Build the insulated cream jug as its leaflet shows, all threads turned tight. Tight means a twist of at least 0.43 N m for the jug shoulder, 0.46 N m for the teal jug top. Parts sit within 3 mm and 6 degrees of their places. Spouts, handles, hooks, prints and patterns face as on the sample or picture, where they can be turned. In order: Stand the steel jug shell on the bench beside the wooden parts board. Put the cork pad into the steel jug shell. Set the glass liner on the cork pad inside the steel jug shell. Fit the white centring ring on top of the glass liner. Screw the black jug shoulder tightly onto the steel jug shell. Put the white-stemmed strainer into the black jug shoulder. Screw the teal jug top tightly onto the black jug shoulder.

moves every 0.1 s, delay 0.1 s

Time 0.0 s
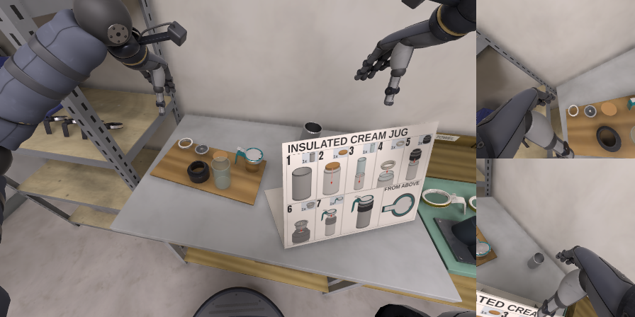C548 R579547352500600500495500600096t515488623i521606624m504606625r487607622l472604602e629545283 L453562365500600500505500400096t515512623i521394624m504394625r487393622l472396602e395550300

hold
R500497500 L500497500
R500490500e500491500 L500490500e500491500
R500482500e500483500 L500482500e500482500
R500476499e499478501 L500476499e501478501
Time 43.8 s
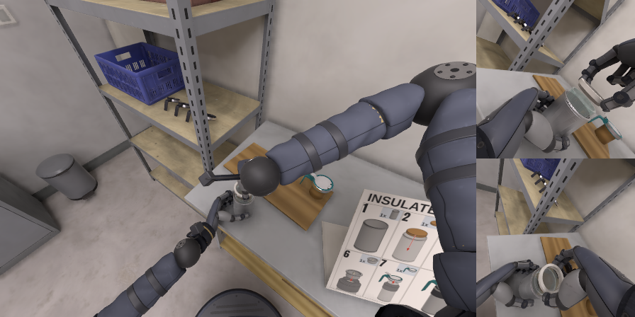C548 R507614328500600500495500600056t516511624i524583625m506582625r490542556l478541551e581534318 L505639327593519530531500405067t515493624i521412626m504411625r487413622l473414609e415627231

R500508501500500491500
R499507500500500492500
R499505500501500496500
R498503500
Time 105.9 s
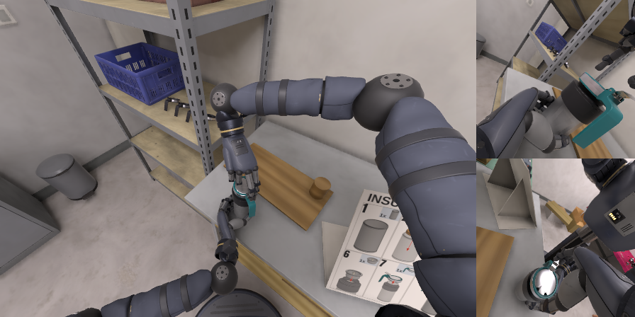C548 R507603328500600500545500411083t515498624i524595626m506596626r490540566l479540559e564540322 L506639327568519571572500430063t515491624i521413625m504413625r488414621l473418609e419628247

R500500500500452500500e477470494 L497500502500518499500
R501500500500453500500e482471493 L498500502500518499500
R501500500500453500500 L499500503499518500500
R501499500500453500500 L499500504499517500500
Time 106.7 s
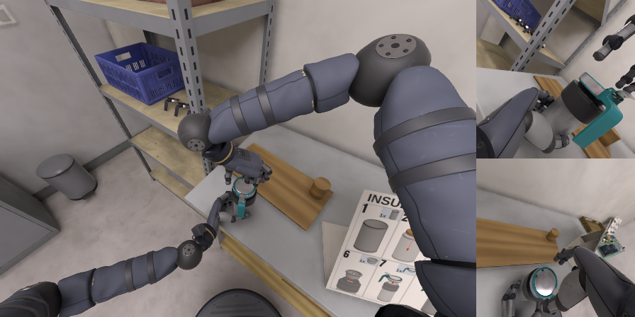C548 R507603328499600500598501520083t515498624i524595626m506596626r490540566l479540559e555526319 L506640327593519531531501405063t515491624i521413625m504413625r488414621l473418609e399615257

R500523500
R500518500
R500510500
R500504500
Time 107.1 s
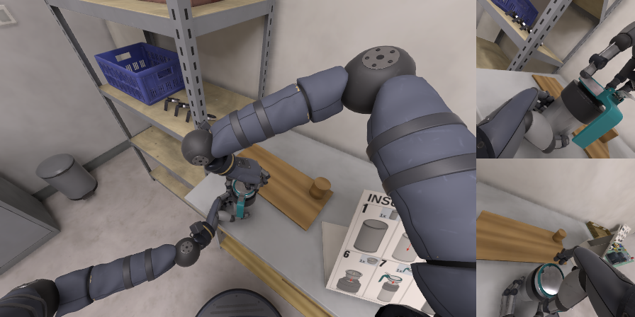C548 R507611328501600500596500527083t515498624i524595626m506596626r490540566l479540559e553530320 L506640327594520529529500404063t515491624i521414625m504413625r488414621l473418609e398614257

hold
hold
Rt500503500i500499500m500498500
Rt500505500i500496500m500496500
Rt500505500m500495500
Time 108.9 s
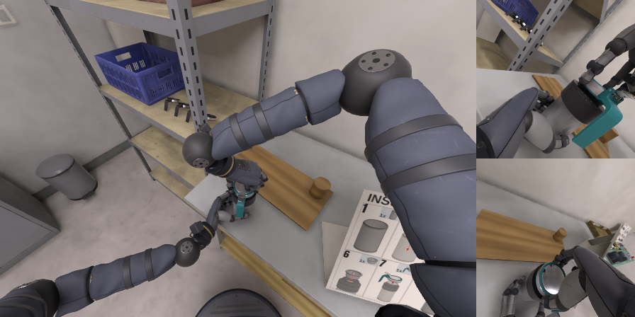C548 R507612328500600500597500526062t515506624i524583626m506583626r490540565l478540558e553531321 L505640327594520529530500404063t515491624i521413625m504413625r488414621l473418609e398614257

Rt504547488i498475496m499475493r500500497l501501498
R500500500500508500500r500500497l500500498 L501500499500497499500
R500500500500518500500r500500497l500500498 L501500499500494499500e506505498
R500500500500528500500 L501500498500490500500
R500500500500537500500r500501497l500501498 L501500497500486500500
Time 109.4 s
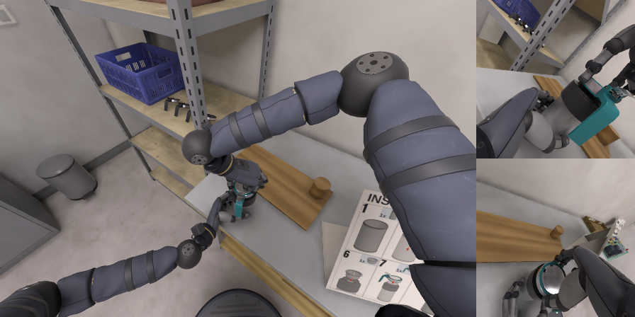C548 R507612328500600500599500514060t514507625i524583625m505582625r490540561l479540555e553532321 L506639327592519533534500406063t515491624i521413625m504413625r488414621l473418609e399615257

R500500500500541500500 L502500497500484499500
R500500499500542500500e504509502 L502500497499484499500
R500500500500542500500r500501498l500501498 L502500497499484500500
R500500500500542500500 L502500497500483500500
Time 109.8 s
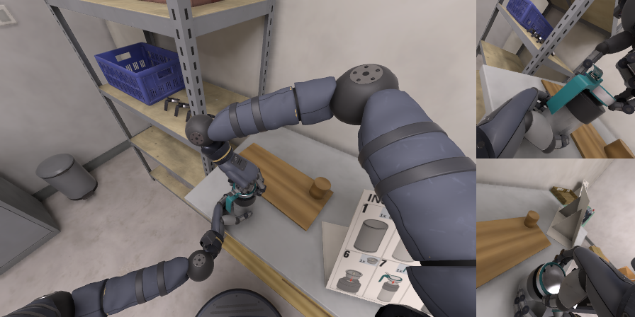C548 R507612328500600500591500458060t514507625i524583625m505582625r490541558l478541553e553536322 L506639327583519552553500415063t515491624i521413625m504413625r488414621l473418609e407621252

R500500500500543501500 L502500497500483500500
R500500500500542501500r500502499 L502500497500484500500
R500500500500536500500 L502500498500487499500e523509494
R500500501500528500500 L501500499500490499500
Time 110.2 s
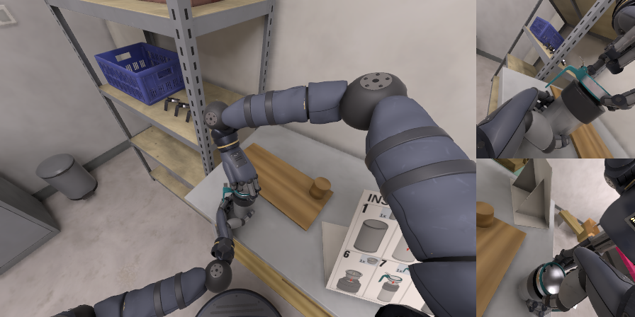C548 R507613328500600500549500413060t514508625i524583625m505582625r490542556l478542551e560540322 L506640327569519570571500430063t515491624i521413625m504413625r488414621l473418609e418627247

R500500501500516500500 L500500499500494500500
R500500500501506500500 L499500500500497500500
L499500500
hold
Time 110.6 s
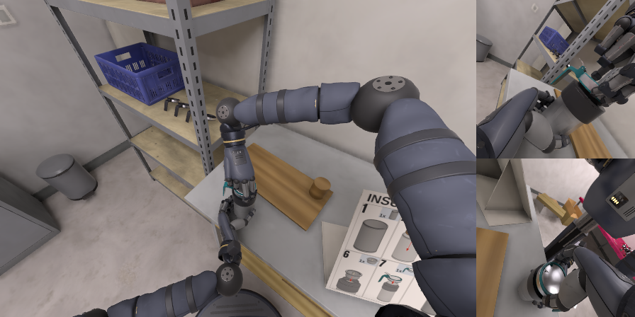C548 R507613328500600500523500403060t514508625i524583626m505582625r490543556l478542551e564541322 L506640327561519577578501437063t515491624i521414625m504413625r488414621l473418609e423629246

R500500500500500500500
R500500500500509500500 L500500499500496499500
R500500500500520500500e514497498 L501500498500492499500
R501500500500526501500 L502500498499490500500
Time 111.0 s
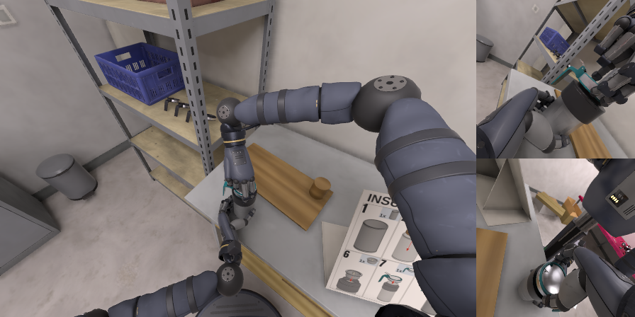C548 R507613328500600500522500402060t514508625i524583626m505582625r490543556l478542551e566541322 L506640327561519577578501438063t515491624i521414625m504413625r488414621l473418609e425630245

R501500501500526501500 L502500499499490500500
R501500501500518500500t506547487i497475495 L501500499500493499500
hold
hold
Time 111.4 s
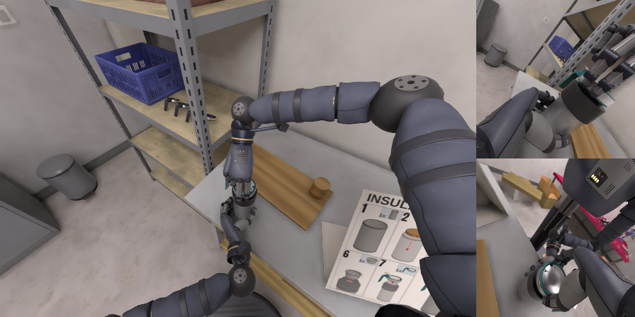C548 R506613328500600500485500401060t514508625i524583625m505582625r490543556l478542551e572540321 L506640327549519585586500450063t515491624i521414625m504413625r488414621l473418609e432632243

R499500500500511500500 L499500499500496500500
R500500500500522500500 L501500499500491500500
R502500500500527501500 L503500499500489500500
R502500500500526501500 L502500499500490499500
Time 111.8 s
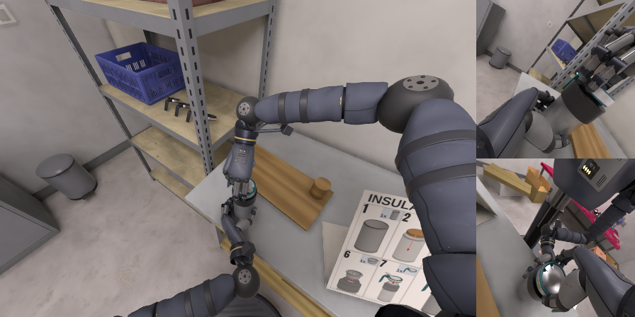C548 R507613328501600500469500405060t515508624i523583625m505582625r490543556l478542551e577540320 L507640326544519588589500455063t515491624i521414625m504413625r488414621l473418609e437632242

R500500501500517500500 L501500499500494499500
R499499501
Rt515547488
hold
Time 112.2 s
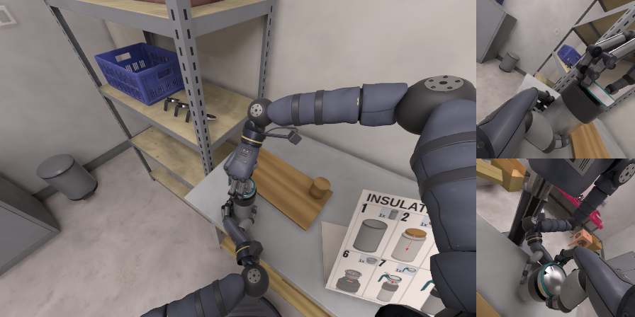C548 R507613328500600499448499415059t507508624i524582625m506583626r490543556l478542551e582539319 L506640327537519591593500463063t515491624i521413625m504413625r488414622l473418609e441633242

R500500501501502500500t517547488 L500500499
R500500501501505500500 L500500499500497500500
R500500501501508500500 L500500499500495500500
R500500501500510500500t517547487 L500500499500495500500
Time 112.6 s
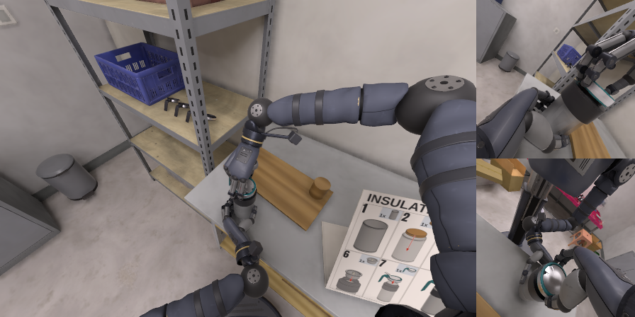C548 R507613328500600500447500415060t509508624i525582625m506583626r490543556l478542551e583539319 L507640327537519591593500462063t515491624i521413626m504413625r488414622l473418609e441633242

R500500501500510500500 L500500499500495500500
R499500501501508500500t519548487
hold
hold
